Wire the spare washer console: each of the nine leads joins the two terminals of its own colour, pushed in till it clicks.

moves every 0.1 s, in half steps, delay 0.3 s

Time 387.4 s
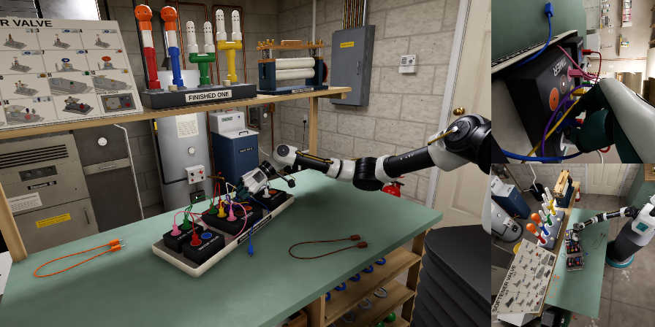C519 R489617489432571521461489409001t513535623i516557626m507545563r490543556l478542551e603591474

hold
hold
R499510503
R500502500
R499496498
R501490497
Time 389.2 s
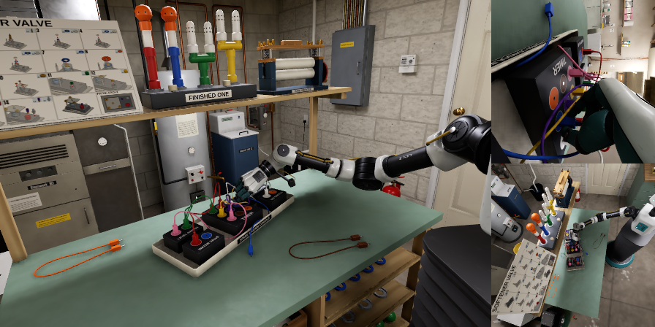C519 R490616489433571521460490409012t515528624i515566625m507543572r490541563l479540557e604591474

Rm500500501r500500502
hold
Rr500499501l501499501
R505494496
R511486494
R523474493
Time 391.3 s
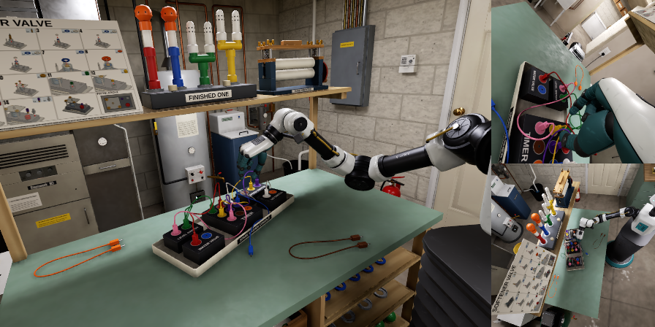C519 R499584462475597504413479455016t515525624i515569625m506543574r490540566l479539560e596589471

R498612448467538475500
R499614456474530479500
R500602466481522487500
R502580479491512492500
R503556489
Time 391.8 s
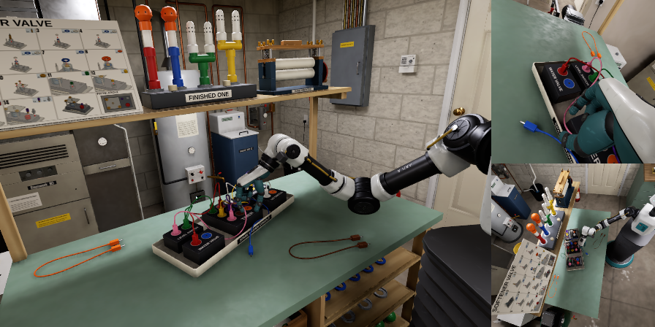C519 R499610446498597475400497497016t515525624i515569625m506543574r490540566l479539560e593605453

R502526493500500500500
hold
hold
hold
R499504484498498501500
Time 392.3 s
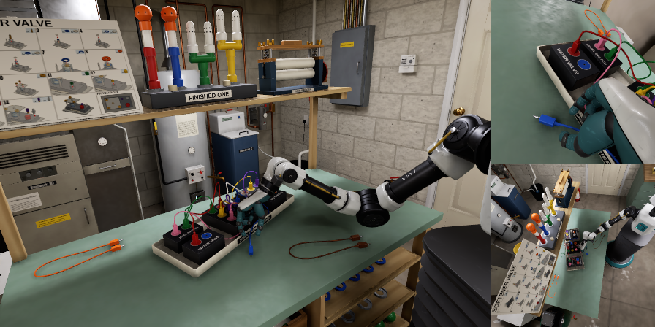C519 R499623443500596471400500502016t515525624i515569625m506543574r490540566l479539560e596610448

R497516470494496502500
R496526461494496500500
R497528465496496499500
R498526475498498501500
R502522487
R503512495
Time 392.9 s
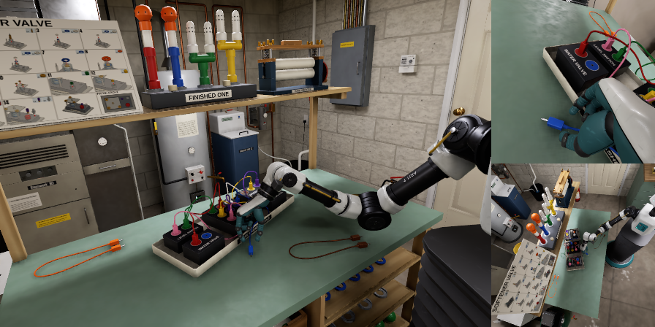C519 R498626439500595468400500500016t515525624i515569625m506543574r490540566l479539560e596612445

hold
hold
hold
Rt500505500i500495500
hold
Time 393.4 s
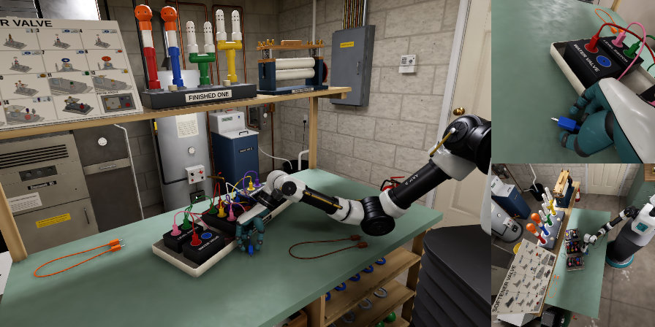C519 R498631435500594467400500499016t515525624i515569625m506543574r490540566l479539560e597614442

Rt500505500i500495500
Rt500504500i500495500
Rt500504500i500495500
Rt499504500i500495500
Rt499504500i500495500
Rt500501500i500498500
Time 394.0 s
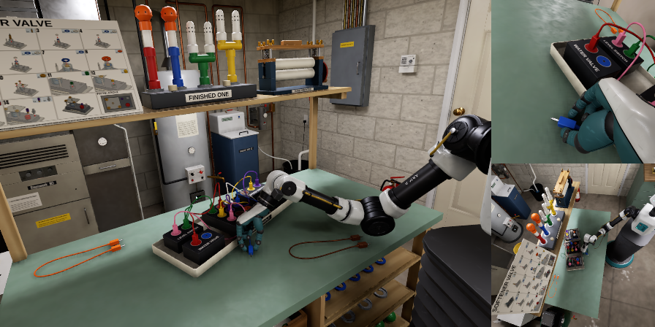C519 R498631435500594467400500499006t516531624i516562626m506543574r490540566l479539560e597614442

Rt501503499i501496499m500500499r500500499l500501498
Ri501496498m500500497r500500497l500500498
Rt501506499i501494499l500500498
Rt500506499i500495499m500500497r500500497l500500498
hold
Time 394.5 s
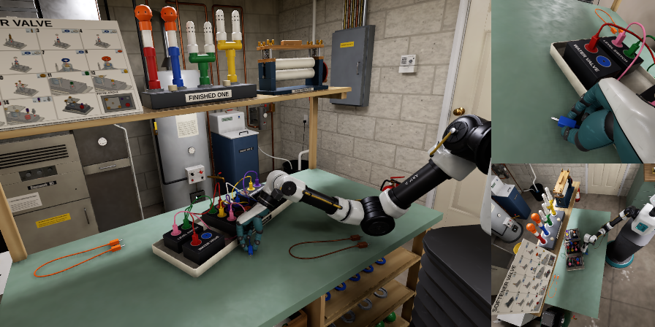C519 R498631435500594467400500499003t515533625i516559626m506543574r490540565l479539559e597614442

hold
R503480495498500501500
R506468492496500499500
R516468478484498501500
R528486462470496499500
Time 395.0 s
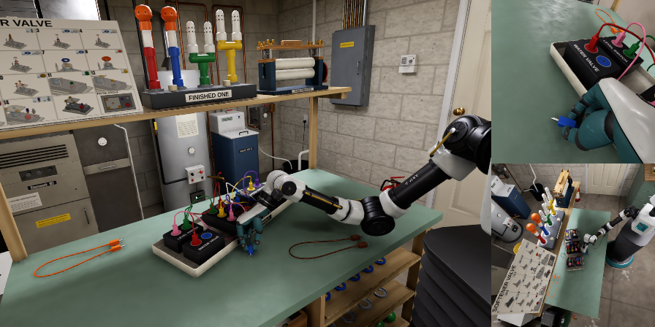C519 R498631435500594467400500499002t515534625i516559626m506543570r490540562l479539557e597614442

R533510454453496498500
R533528458444496497500
R523534474447498498500
R511526488456500499500
R503512497475500500500
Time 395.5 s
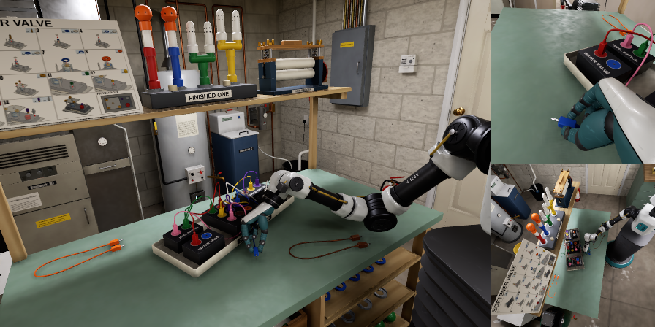C519 R503628428502584446400500497002t515534625i516559626m506543570r490540562l479539557e601614447

hold
R502498499498500501500
hold
hold
hold
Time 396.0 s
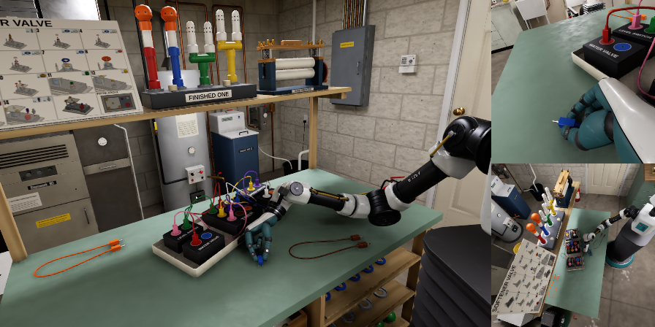C519 R505632425503568427400500496002t515534625i516559626m506543570r490540562l479539557e607613453

Rt501510497i502490497m500500499r500501499l500501499
Rt501515495i503486495m500500497r500501498l501501498
Rt501517495i503484494r500500497l501501498
Ri502484494m500500497r500500497l501501498
Rm500500497l500500498
Ri502484494m500500497r500501498l500500498
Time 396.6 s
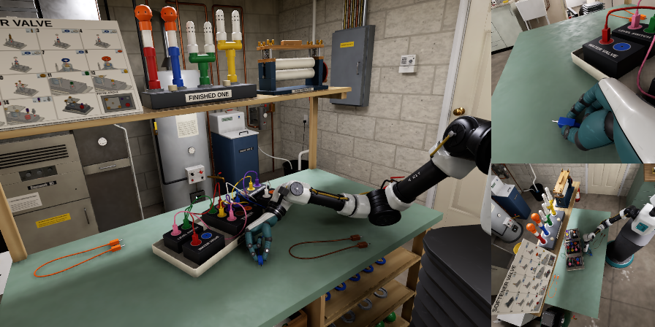C519 R505633425503568427400500496001t516534625i517558626m506544568r490541561l479540555e607613453

hold
Rm500501498r500501498l500501498
hold
R501488497
R501470497m500500499r499501499
R497440499506498505500
R492410501509492510500
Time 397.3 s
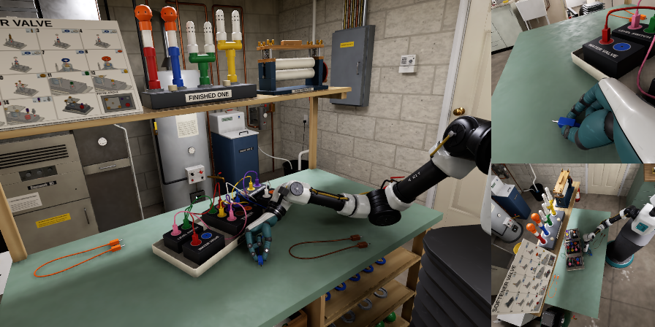C519 R505633425503568427400500496002t516535625i516558626m506545564r490542556l478541551e607613453

R484384503518486515500
R477366505524478522500
R468358506533474530500
R464356507536470533500
R463360508539466536500
